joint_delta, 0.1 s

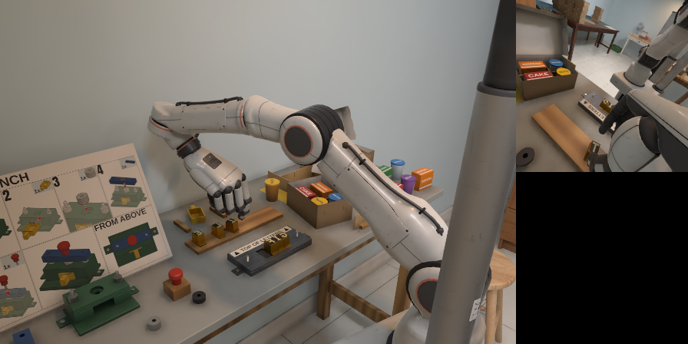R joints -24 48 54 -77 152 115, 613 162 75, 9 -18 -98, -88 -47 0, 25, tips 21 34 177, 21 99 178, 9 62 105, -14 57 94, -30 56 84. Torso joints 377. Base. Camera -329 593 649, 80 -44 -41, -48 -88 0

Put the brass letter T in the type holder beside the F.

R500497503507490509501t500500500i500499500m500500500r500500500l500500500
